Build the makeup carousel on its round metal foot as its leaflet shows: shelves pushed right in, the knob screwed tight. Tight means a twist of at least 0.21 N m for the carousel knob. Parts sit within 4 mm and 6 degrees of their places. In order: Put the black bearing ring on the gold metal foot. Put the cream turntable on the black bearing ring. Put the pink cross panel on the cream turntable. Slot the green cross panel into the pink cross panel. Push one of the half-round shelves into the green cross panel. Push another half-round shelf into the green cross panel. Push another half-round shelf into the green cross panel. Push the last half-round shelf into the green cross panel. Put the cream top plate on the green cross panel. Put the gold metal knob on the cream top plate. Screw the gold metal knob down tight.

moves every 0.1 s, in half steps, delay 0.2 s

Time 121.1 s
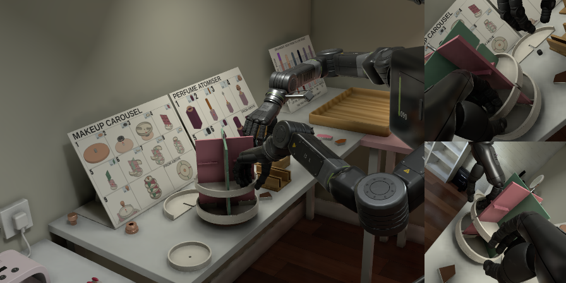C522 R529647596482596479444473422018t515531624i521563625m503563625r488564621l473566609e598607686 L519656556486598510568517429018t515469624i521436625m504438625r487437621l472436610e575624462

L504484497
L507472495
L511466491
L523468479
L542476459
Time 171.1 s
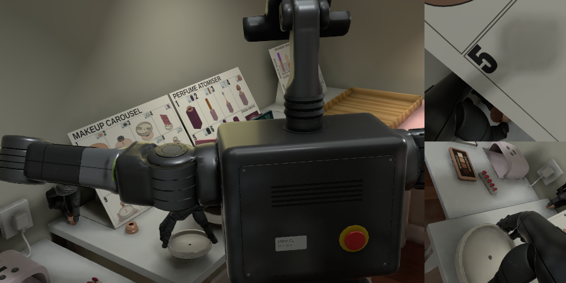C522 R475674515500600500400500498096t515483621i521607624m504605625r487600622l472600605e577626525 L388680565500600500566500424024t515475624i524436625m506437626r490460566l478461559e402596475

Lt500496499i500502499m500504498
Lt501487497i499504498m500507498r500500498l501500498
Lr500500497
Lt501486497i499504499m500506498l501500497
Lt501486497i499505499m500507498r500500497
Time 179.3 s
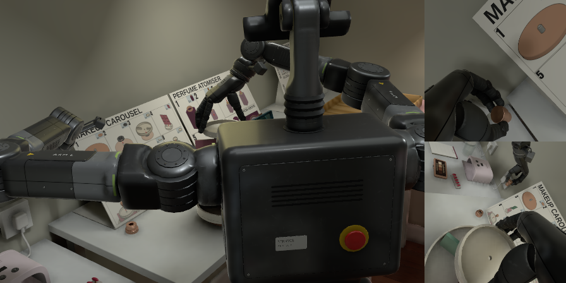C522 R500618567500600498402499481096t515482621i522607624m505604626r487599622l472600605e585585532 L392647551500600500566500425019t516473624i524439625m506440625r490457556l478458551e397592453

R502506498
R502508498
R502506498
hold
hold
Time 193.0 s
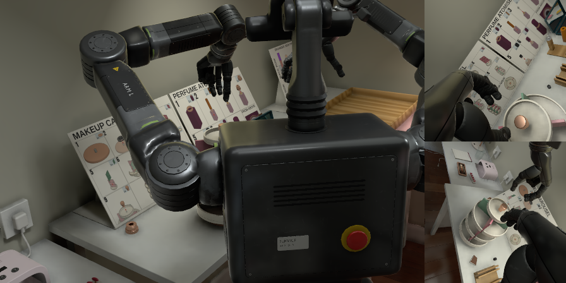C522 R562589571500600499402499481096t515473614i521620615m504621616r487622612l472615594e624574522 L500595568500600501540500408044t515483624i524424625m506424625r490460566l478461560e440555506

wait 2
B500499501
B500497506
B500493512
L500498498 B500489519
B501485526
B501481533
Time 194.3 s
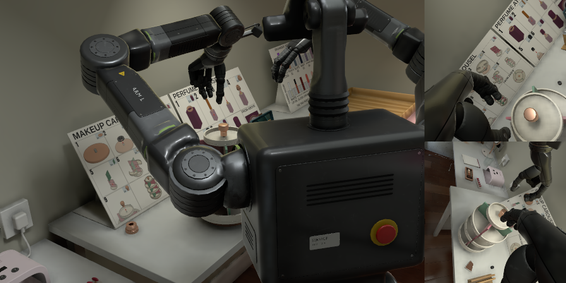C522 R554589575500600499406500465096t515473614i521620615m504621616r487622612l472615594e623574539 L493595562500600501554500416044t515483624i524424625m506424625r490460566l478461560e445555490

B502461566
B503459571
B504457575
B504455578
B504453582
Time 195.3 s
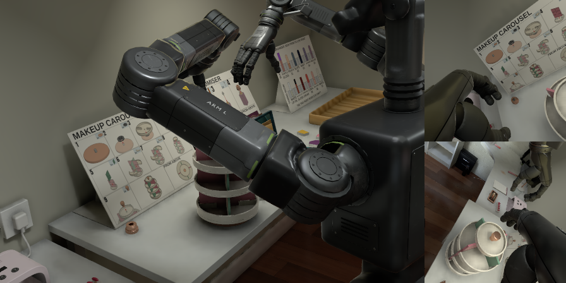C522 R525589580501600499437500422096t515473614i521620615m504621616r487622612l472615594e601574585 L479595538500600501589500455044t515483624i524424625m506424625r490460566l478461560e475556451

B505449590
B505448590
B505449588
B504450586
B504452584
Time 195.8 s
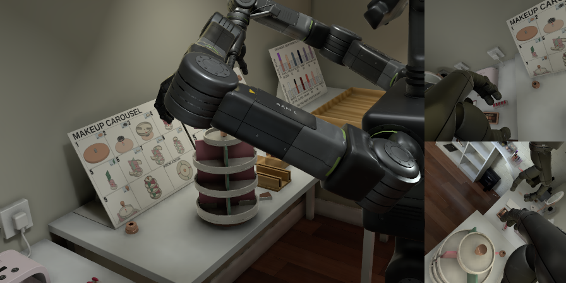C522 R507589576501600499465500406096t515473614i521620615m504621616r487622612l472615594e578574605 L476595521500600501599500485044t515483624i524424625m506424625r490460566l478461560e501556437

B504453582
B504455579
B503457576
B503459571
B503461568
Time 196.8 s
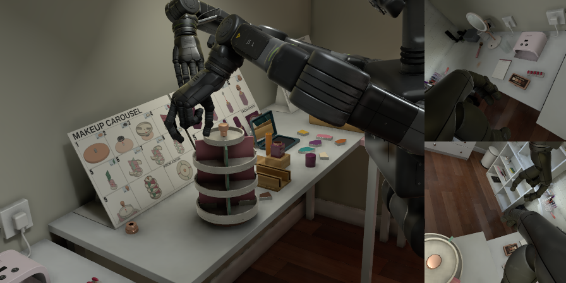C522 R483589558502600500517499401096t515473614i521620615m504621616r487622612l472615594e532574618 L485595495499600500593500537044t515483624i524424625m506424625r490460566l478461560e547555434

B501481533
B501485527
B500488521
B500492514
hold
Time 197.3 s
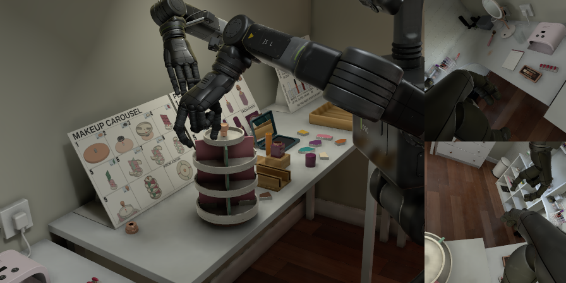C522 R480589552501600500529499404096t515473614i521620615m504621616r487622612l472615594e521574617 L489595490499600500588500548044t515483624i524424625m506424625r490460566l478461560e557555436

hold
hold
hold
hold
hold
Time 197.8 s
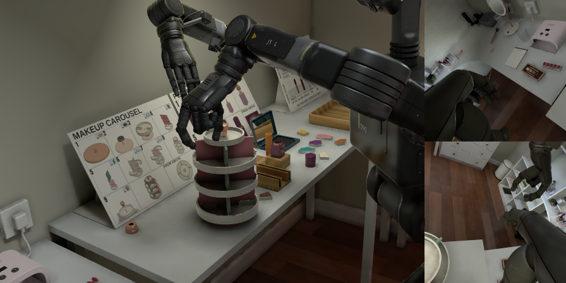C522 R479589550501600500530500405096t515473614i521620615m504621616r487622612l472615594e520574617 L489595489499600500587500550044t515483624i524424625m506424625r490460566l478461560e558555437

L511510524513506506500t500496500i500504500m500504500
L518524545527514512500t500495500i500505500m500505500
L523536557536518515500t500495500i500505500m500505500
L523536557536518515500t500496500i500505500m500505500
L522536559536518515500t500496500i500504500m500504500
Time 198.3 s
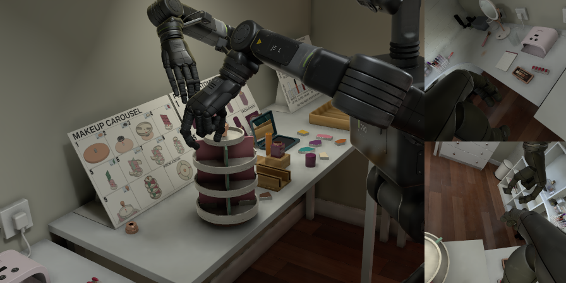C522 R479589550501600500530499405096t515473614i521620615m504621616r487622612l472615594e520574617 L491599496494599514590499543035t515478624i524428625m506429625r490460566l478461560e558560432

L522536559536520515500t500498500i500501500m500501500
L520536561539520513500t500492498i499504499m500503499r500500499l501499499e504550470
L520536559539518511500t500498500i500501500m500501500r500500501l501500500e503548474
L519536559539518511500t500493498i499504499m500504499r500500499l500500499
L520538561539518511500t500502501i500499501m500499501r500500501l500500501
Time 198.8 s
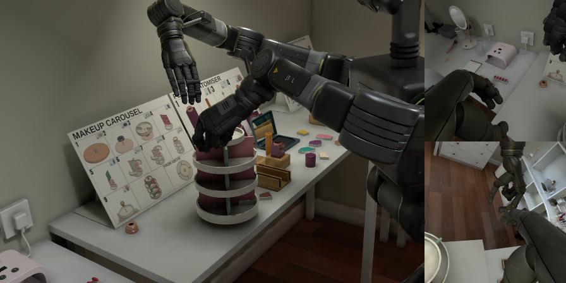C522 R479589550501600500530499405096t515473614i521620615m504621616r487622612l472615594e520574617 L496608512488589544596499529023t515471624i523434625m506433625r490460566l479461559e559571425

L518540561539518509500
L520538561539518507500
L518540561539520507500
L518540563537518507500
L514544566529514506500
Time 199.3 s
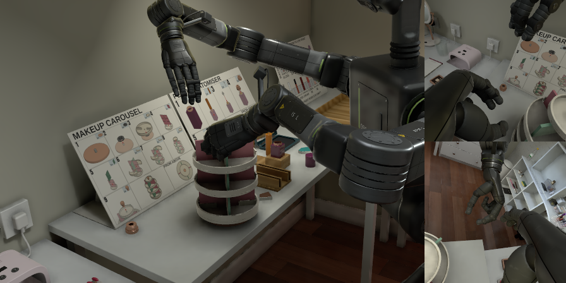C522 R479589550501600500530500405096t515473614i521620615m504621616r487622612l472615594e520574617 L500617528491569571599499513026t515473624i523433626m506433626r490460566l479461560e557587423

L510542566520510503500e472566531
L504530545510504501500e479540523
Le491518511
hold
hold
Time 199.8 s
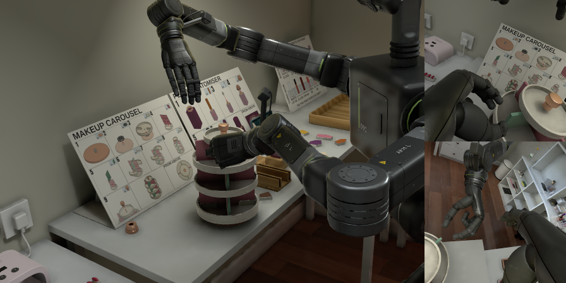C522 R479590551501600500530499405096t515473614i521620615m504621616r487622612l472615594e520574617 L502625540495558582600500506026t515473624i523433626m506433626r490460566l479461560e553600427

L502498500
hold
hold
L502512516
L502522533
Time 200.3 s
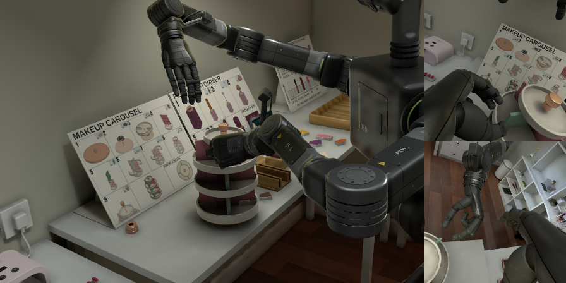C522 R479589550501600500530500405096t515473614i521620615m504621616r487622612l472615594e520574617 L502625540495558582600500506026t515473624i523433626m506433626r490460566l479461560e553601427

L503528539
L500520532
L501516526e485514522
L501514522e487512521
L502508514e492508513
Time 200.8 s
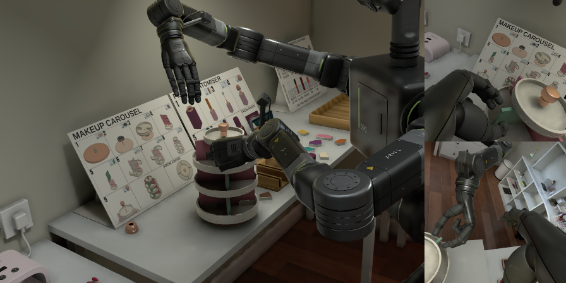C522 R479589550501600500530499405096t515473614i521620615m504621616r487622612l472615594e520574617 L501630547495558582600500506026t515473624i523433626m506433626r490460566l479461560e548606433

Le497504506
L502498500
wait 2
Lt500494500i500507500m500506500
hold
Li500507500m500506500
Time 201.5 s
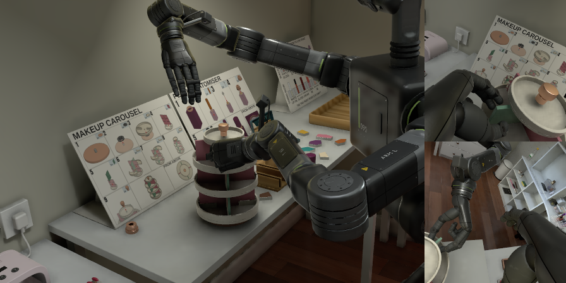C522 R479589550501600500530499405096t515473614i521620615m504621616r487622612l472615594e520574617 L501632549495558582600500506023t515472625i524434626m506434626r490460566l479461560e547607435

Lt500495500i500507500m500506500
Lt500496500i500507500m500506500
Lt500495500i500508499m500506499
Lt500495500i500506499m500506499
Lt500499500i500503499m500503500
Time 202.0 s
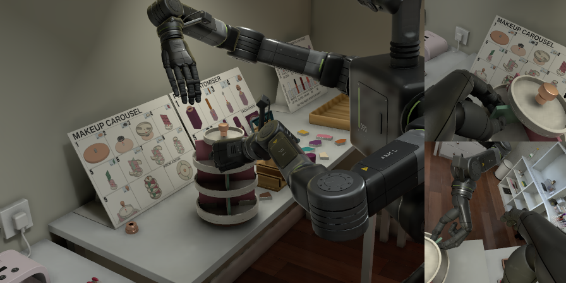C522 R479589550501600500530499405096t515473614i521620615m504621616r487622612l472615594e520574617 L501632549495558582600500506005t515464625i524445626m506444626r490460566l479461560e547607435

Lt500492497i499505498m500502498r500500499l500500499
Lt501485494i498508497m499505497r500500497l500500497
Lt502480492i497510496m499507496l501500497
Lt502482493r500500497
Lt502482493i497511495m500508496r500500497l501499497
hold
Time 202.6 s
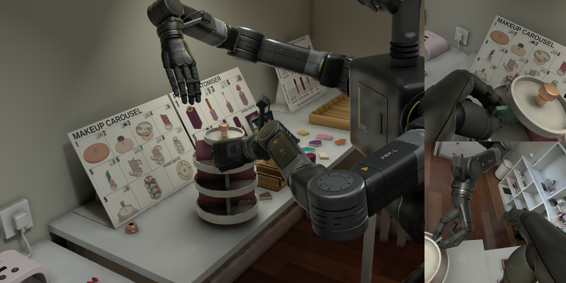C522 R479589550501600500530499405096t515473614i521620615m504621616r487622612l472615594e520574617 L501632549495558582600500506001t515462624i524447626m506446625r490460563l479461557e547607435

Lr500500497l500500498
Li497511496r500500497l500500498
hold
Lr500499497l500499498
Rt500501501i501498502m500499501r500498501
Rt501505504i502494505m501496503r499481504l500497502
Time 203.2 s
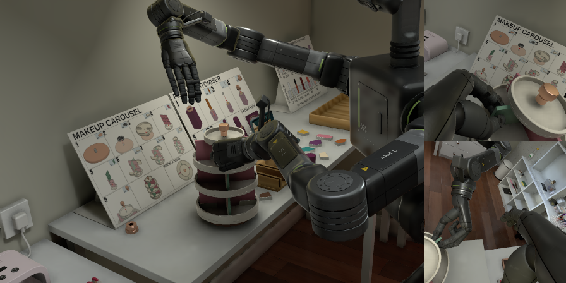C522 R479589550501600500530499405096t515473614i521620615m504621616r487622612l472615594e520574617 L501632549495558582600500506001t515462624i524447626m507446625r490459558l479460553e547607435

Rt501510506i502487508m502491506r500437494l502466512 Lr500499499l500499499
Rt499513507i502486508m502488508r502426468l506432496
Rt500510505i501491504m501489506r503446455l506432465
Rr502481465l504462454 Lr499499499
Rt500502501r501496482l501493472
Rl501500493
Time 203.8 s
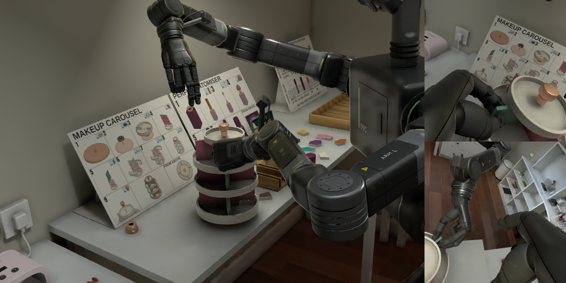C522 R479589550501600500530499405096t515486623i523605624m506608624r489542578l478540579e520574617 L501632549495558582600500506001t515462624i524447626m507446625r490458557l478458551e547607435

Rr500500496l501500498
R504498501500498500500t500503501i500493502m500496501r500500498l501500497
R508502503500484500500t500508501i500487501m500491500
R513506508500470500500t500512501i500485501m500488500
R517508508500460500500t500512501i500489500m500488500
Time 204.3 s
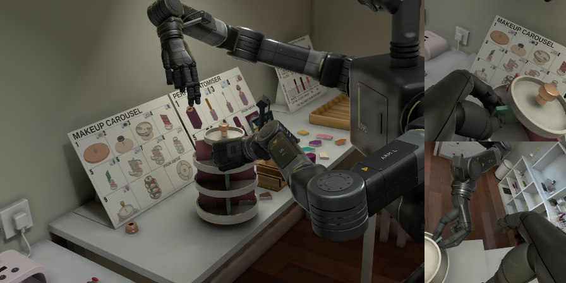C522 R479589551501600500531499405096t515489623i523601625m506604625r490540566l479539561e520574617 L501632549495558582600500506001t515462624i524447626m507446625r489458556l478458551e547607435

R519510511500458500500t499512500i500489500m500488500
R519510511500460500500t499512500i500488500m500488500
R519510513500460500500t500511500i500490500m500488500
R517508512500460502500t500511500i500495500m500494500
R517510512500458500500t500503500i500497500m500495500e496498481 Le500502500
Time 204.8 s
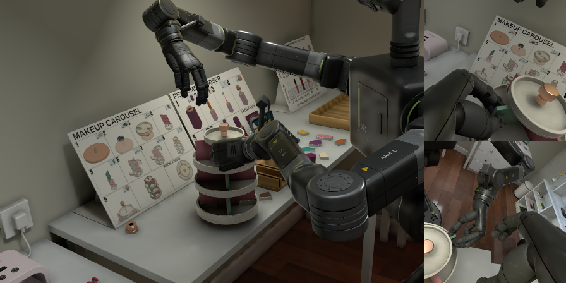C522 R483592553501600500560499420059t515509625i523580625m506584625r490540566l479539560e518576613 L501632549495558582600500506001t515462624i524447626m507446625r489458556l478458551e547607435

R517510510502458500500t500503500m500496500e500484484
R519510511502458500500t500499500m500499500e506462489
R519508511500458502500t500506499i500497499m500498499r500500499l500500499e513446494
R519510511500458500500t500501500i500499500m500499500r501500500l500500499e517442490
R517508510500460500500t500506500i500498500m500496500r500500499e520438484
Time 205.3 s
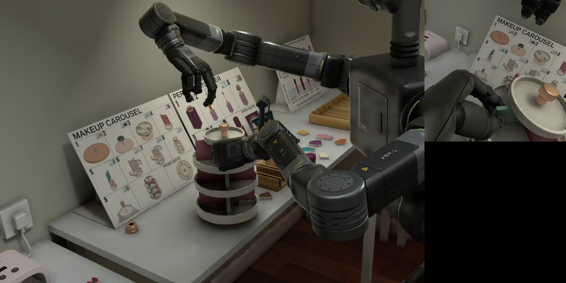C522 R486595556501600501584500445047t515515625i523576625m506577625r490540566l479539560e519571611 L501632549495558582600500506001t515462624i524447626m507446625r489458556l478458551e547608435

R517508512500460500500t500499500i500502500m500500501r500500501l500500501e521436479
R517508512500460500500l500500501e521440475
R519508513500458500500t500498500e522444471
R519510511500458500500e523448467
R517510512500458500500e523452467
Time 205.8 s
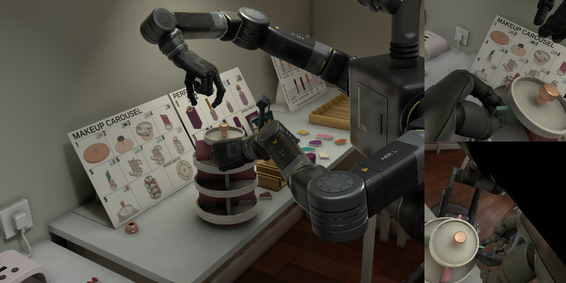C522 R490598559500600500597500476044t515517624i523576625m506576626r490540566l479539560e524556606 L501632549495558582600500506001t515462624i524447626m507446625r489458556l478458551e547607435

R517510512500460500500e520460470
R517508512500458500500e517470476
R519510513500458500500e514476482
R517510512500458500500e511484489
R517508512502460502500e509486495
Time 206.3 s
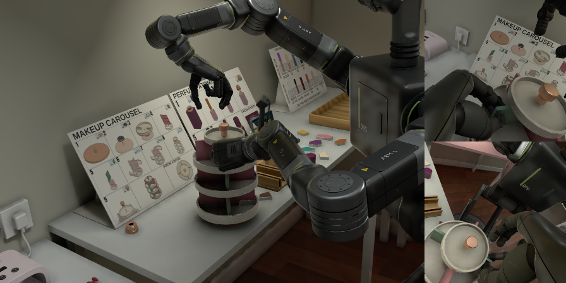C522 R493600562500600500599500511044t515517624i523576625m506576626r490540567l479539560e529547601 L501632549495558582600500506001t515462624i524447626m507446625r489458556l478458551e547608435

R517510512502460500500e508492501
R519508511500458500500
R519510513500458500500
R517510512500458500500
R517514512500460500500 Lt503482493m499507497r500499500
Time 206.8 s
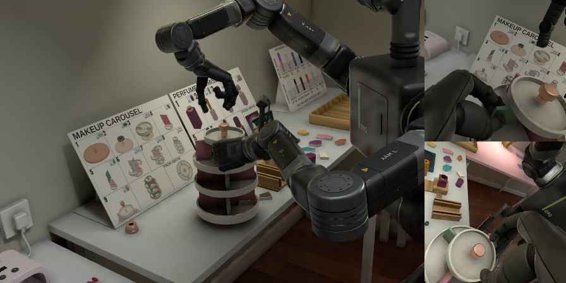C522 R497603565500600500590500544044t515517624i523576625m506576626r490540567l479539560e531545601 L501632549495558582600500506001t515462624i524447626m507446625r489458556l478458551e547608435

R517520510500462500500e493516523
R515526510500468500500e486524526
R509520507500480500500e487522519
hold
hold
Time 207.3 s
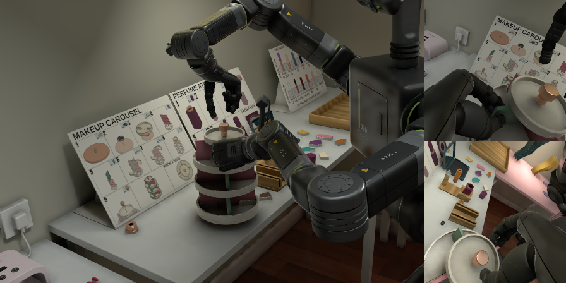C522 R500608568500600500573500569044t515517624i523576625m506576626r490540567l479539560e530548607 L501632549495558582600500506001t515463624i524447626m507446625r490457556l478458551e547607435

hold
hold
R504514497
R504528497
R504534497
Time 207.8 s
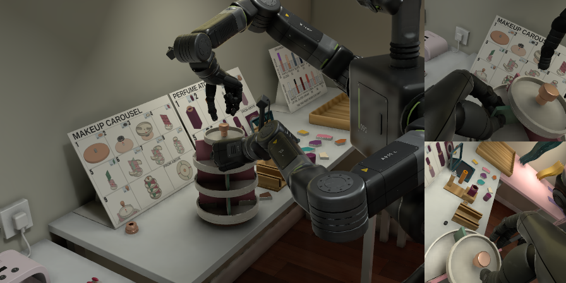C522 R500609568500600500571500570044t515517624i523576625m506576626r490540567l479539560e530548607 L501632549495558582600500506001t515462624i524447626m507446625r490457556l478458551e547608435

R504530499
R504526499
R504524501e494506497
R502514500
hold
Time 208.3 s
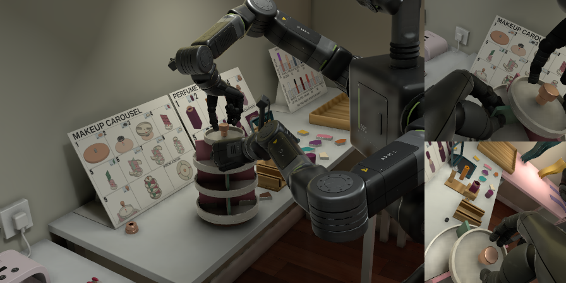C522 R501617567500600500571500570044t515517624i523576625m506576626r490540567l479539560e528551607 L501632549495558582600500506001t515462624i524447626m507446625r490457556l478458551e547608435

R502500498
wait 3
Rt500503500i500498501m500497500
Rt500506500i500496501m500494500
Ri500495500
Rt500505500i500494500m500494500
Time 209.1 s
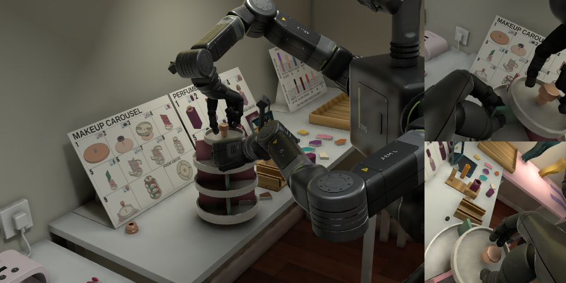C522 R501618567500600500571500570041t515519624i523575626m506575626r490540567l479539560e527551607 L501632549495558582600500506001t515462624i524447626m507446625r490457556l478458551e547607435

Rt500504500i500494500m500494500
Rt500504500i500494500m500494500
Rt500504500i500494500m500494500
Rt500504500i500494500m500494500
Rt500501500i500498500m500498500
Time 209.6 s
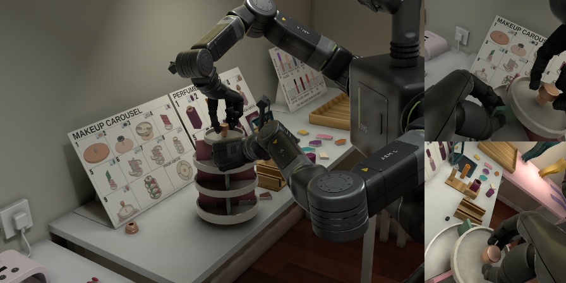C522 R501618567500600500571500570025t515526624i523566626m506565626r490540567l479539560e527551607 L501632549495558582600500506001t515462624i524447626m507446625r490457556l478458551e547607435

Rt501507498i500496498m500497498r500500499l500500499
Rt501515495i499493497m500494496r500500497l501500497
Rt502519494i499490497m500491496
Rr500500497l501501497
R502498500i498490497r500500497l501500497
R502500500500508500500r500500497l500500498
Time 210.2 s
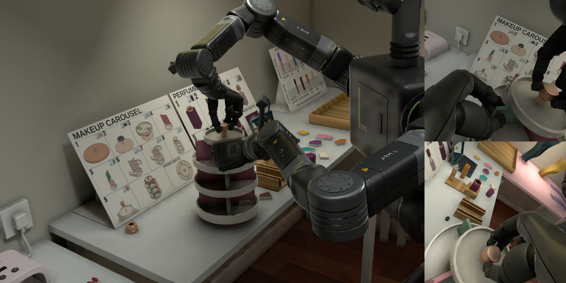C522 R501618567500600500571500570020t515528624i524564625m506563625r490540564l479539557e527551607 L501632549495558582600500506001t515462624i524447626m507446625r490457556l478458551e547607435

R502500500500544500500r500500497l500500498e490524517
R502500500500586500500
R500500502500612500500r500501497l500501498e492542558
R500500502500620500500e500544575
R502500502498622500500e506554592
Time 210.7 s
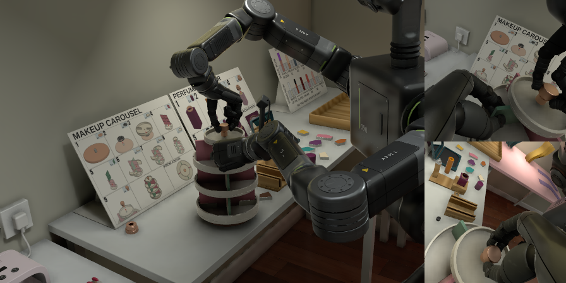C522 R501618567500600500591500541020t515528624i524564625m506563625r490540560l479540554e526556612 L501632549495558582600500506001t515462624i524447626m507446625r490457556l478458551e547608435

R504500501498622500500r500501498l500501498e519554601
R504500501500622500500e532554607
R502498500500624500500
R502498500500622500500t503518495r499501499
R502498500498620502500e566522593
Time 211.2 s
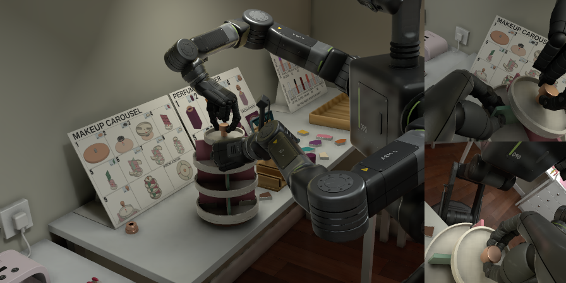C522 R501618567500600501584500446020t514528624i524564625m506563625r491541557l478541551e531567635 L501632549495558582600500506001t515462624i524447626m507446625r490457556l478458551e547607435

R504498501498622502500
R504498501498620502500e575496570
R504498499500614500500
R504498499500608502500
R503498496500598502500
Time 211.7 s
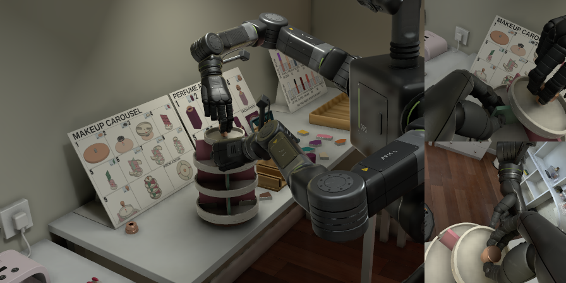C522 R501618568500600500501500400020t514528624i524564625m506563625r490542556l478541551e547568652 L501632550495558582600500506001t515462624i524447626m507446625r490457556l478458551e547607435

R503498496498590502500e538454503
R504498499500584500500e523456493
R504498499500586500500t504518495r500501500e503478490
R504498497502588502500e482496486
R503498496502590502500e463502475
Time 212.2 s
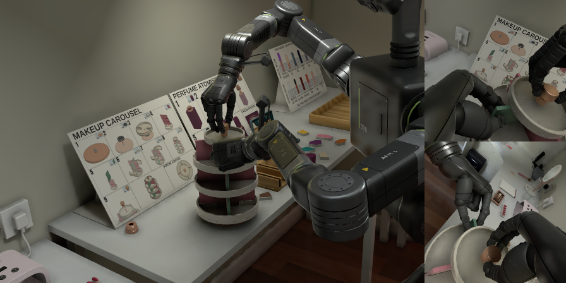C522 R501618568501600500431500428020t514528624i524564625m506563625r490542556l478541551e554560653 L501632549495558582600500506001t515462624i524447626m507446625r490457556l478458551e547607435

R503498496502600500500e448488453
R503498496500612500500
R503498496500620502500
R503498496502620500500e449434384
R503498496502622500500
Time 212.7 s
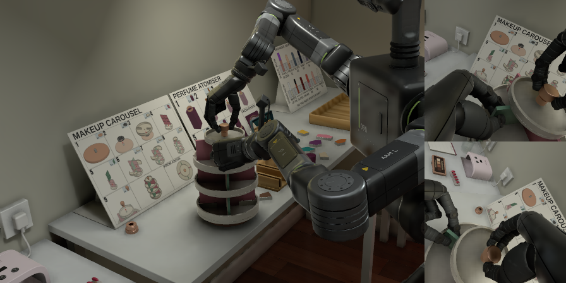C522 R501618568501600499400501502020t514528624i524564625m506563625r490543556l478541551e544555641 L501632549495558581600500506001t515462624i523447626m507446625r490457556l478458551e547607435

R503498496502620498500e462452378
R502498498502620500500e470462387
R502498498502614500500
R504498499502578500500t505518494
hold
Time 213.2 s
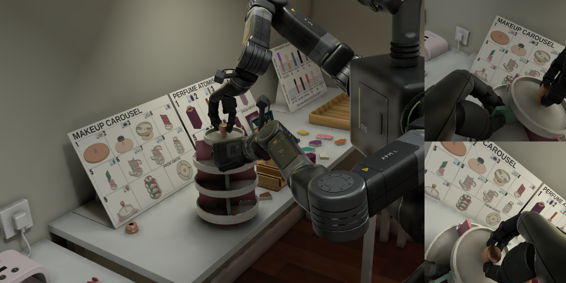C522 R501618568500600499447501585020t514528624i524564625m506563625r490543556l478541551e535544615 L501632549495558582600500506001t515462624i524447626m507446625r490457556l478458551e547607435

hold
hold
Rt502509498i499495499m500495498
Rt499500500i500499500m500499500
Rt500499500i500501500m500501500
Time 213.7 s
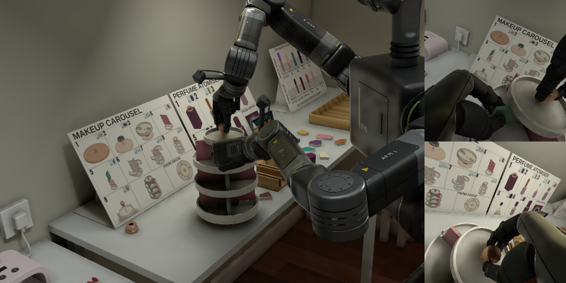C522 R501618567500600500469500595021t516528624i524565626m506563625r490543556l478541551e534545612 L501632549495558582600500506001t515462624i524447626m507446625r490457556l478458551e547607435

R502500498t500499500i500501500m500502500
Rt500498500i500502500m500502500
Rt500497500i500503500m500503500
Rt500494500i500507499m500509499r500499502l500500502
R502498500m500509499r500498506l500499503
Rt500497500i500504500m500505500r500499505l501498506
Rr500499503
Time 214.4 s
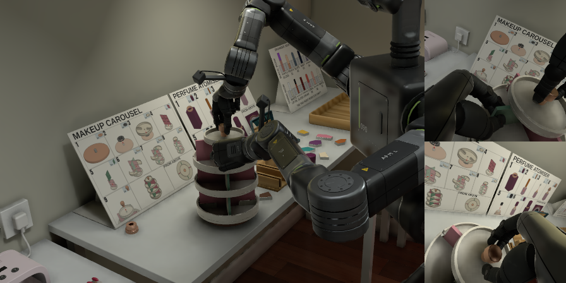C522 R501619567500600500469500595034t515522624i524571625m506571625r490542557l478541552e534545612 L501632549495558582600500506001t515462624i523447626m507446625r490457556l478458551e547607435

Rr500500502l500500503
Rm500499500r500500502l500500502
R502498500500476500500r500500502l500500502
R502498500500434500500r500500502e519500543
R502498500500396500500r500500502
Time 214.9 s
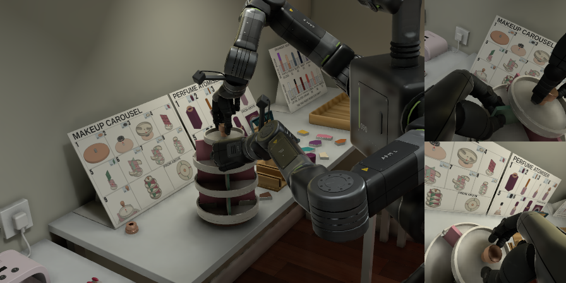C522 R501619567500600500469500595038t515520624i524573625m506573625r490541563l478540558e534545613 L501632549495558582600500506001t515462624i523447626m507446625r490457556l478458551e547607435

R504496501500382500500
R504496501500378500500r500499501e538534612 Lm499508496
R502498500500378500500r500499501
R502498500500380502500e547562615
R502498500500380502500
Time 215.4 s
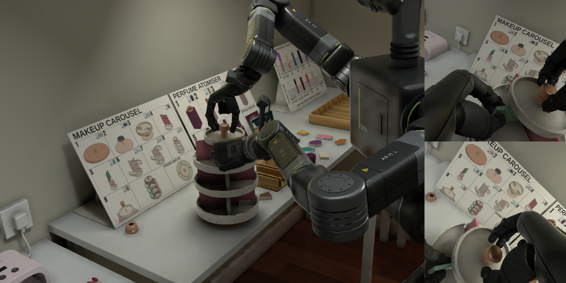C522 R501619567501600500408501538038t515520624i524573625m506573625r490540566l478539559e542550635 L501632549495558582600500506001t515462624i523447626m507446625r490457556l478458551e547607435

R502498500500386502500
R502498500498392500500
R502498498498400500500e526558548
R500498498498404500500
R500498498498404500500e492560517
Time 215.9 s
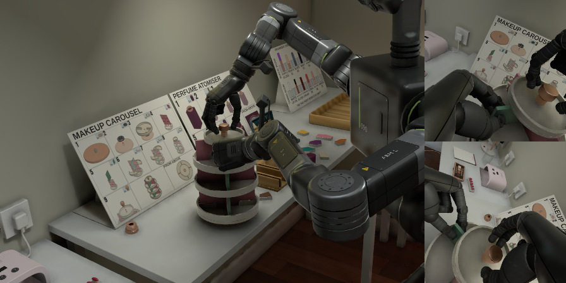C522 R501619568500600501415500448038t515520624i524573625m506573625r490540566l478539559e551567655 L501632549495558582600500506001t515462624i523447626m506446625r490457556l478458551e547607435

R500496498498404500500e471570502
R500498500500396500500e455572488
R500500500500392500500
R502498498500384500500
R503498496500380500500
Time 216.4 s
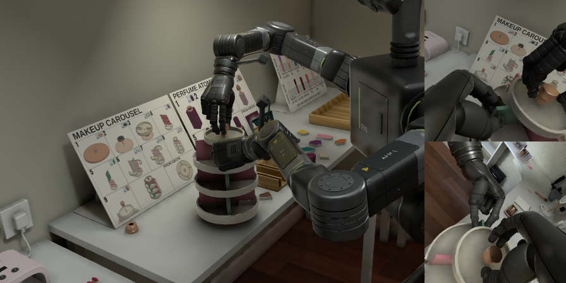C522 R501619568500600500480500402038t515520624i524573625m506573625r490540566l478539559e544581654 L501632550495558582600500506001t515463624i523447626m506446625r490457556l478458551e547607435

R503498496500378500500e429502428
R503498496500376500500
R502498498502376500500e435486409
R502498498502378500500
R502498498502384502500e453486413
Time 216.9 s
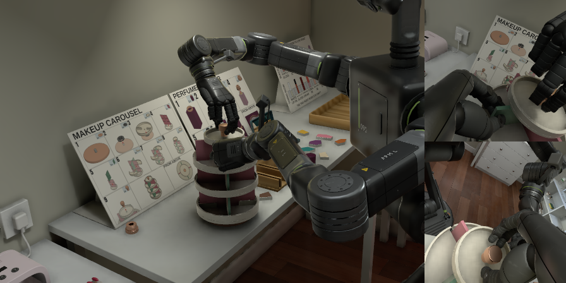C522 R501618567500600499571499429038t515520624i524573625m506573625r490540566l478539559e528582637 L501632549495558582600500506001t515462624i523447626m506446625r490457556l478458551e547607435

R504500499502392502500e465478425
R502498498504394503500e486426425
R502496500504392503500e502390424
R502496500504388503500e514386425
R504496501502382500500e517412436
